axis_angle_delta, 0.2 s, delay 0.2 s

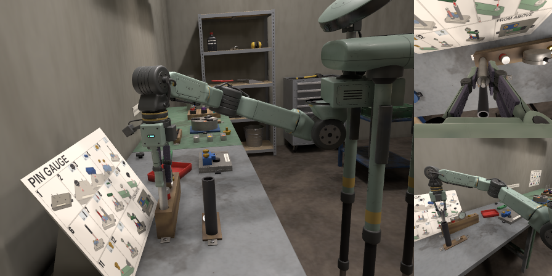R 699 379 159, 1 1 -100, -1 -100 -1, 21. Base. Camera 448 1100 446, 17 -95 -25, -99 -16 -7

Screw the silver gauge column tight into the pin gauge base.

position: 0.0 0.0 1.2; rotation: -0.81 0.43 0.40 0.1; gripper: 1.2
base: 0.0 0.0 0.0
